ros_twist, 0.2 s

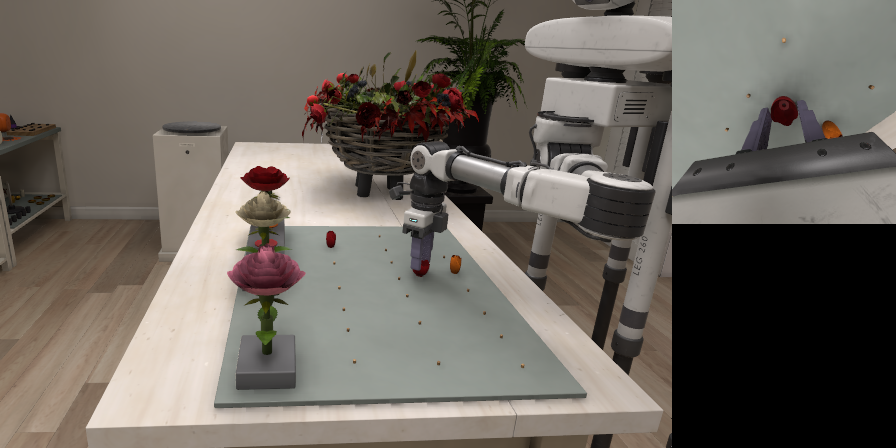R 546 -18 945, 0 0 -100, -79 -62 0, 38. Base. Camera 1036 895 1381, -29 -90 -33, -96 29 4

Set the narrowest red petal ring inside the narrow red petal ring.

twist: {linear: {x: 0.002, y: 0.001, z: 0.022}, angular: {x: 0.00, y: 0.00, z: 0.00}}
gripper: {position: 0.037}
cmd_vel: {linear: {x: 0.000, y: 0.000}, angular: {z: 0.00}}
